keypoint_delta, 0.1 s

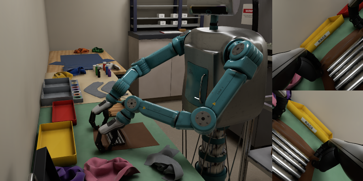R -182 575 1204, -5 100 -2, -96 -6 -28, 13, tips 16 36 123, 21 64 125, 4 63 125. L -124 575 1003, -6 100 -1, 96 6 27, 13, tips 16 -36 122, 21 -63 125, 4 -64 125. Base. Camera 589, 0 31 95, 100 0 0

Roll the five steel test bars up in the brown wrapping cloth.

R500504500490500499512502505t500507498i500492498m500496498 L500504500490500496514502503t501490497i500509497m500505498
